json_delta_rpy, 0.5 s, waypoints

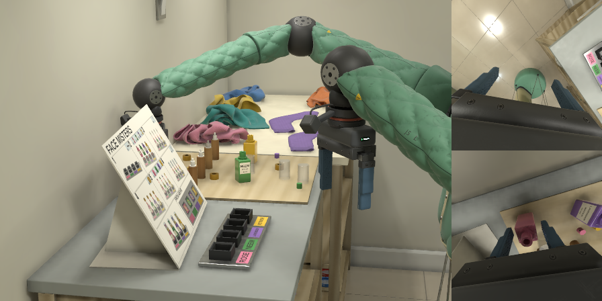R 929 -145 61, 0 0 -100, -7 -100 0, 58. L 395 518 236, 0 0 -100, 57 -82 0, 110. Camera 370 1767 642, 18 -95 -26, -98 -18 -1

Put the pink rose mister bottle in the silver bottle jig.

{"right": {"position": {"x": 0.0, "y": 0.1, "z": -6.0}, "rotation": {"roll": 0.0, "pitch": 0.0, "yaw": -0.1}, "grip": 0.16}, "left": {"position": {"x": 0.7, "y": -0.2, "z": 0.6}}}
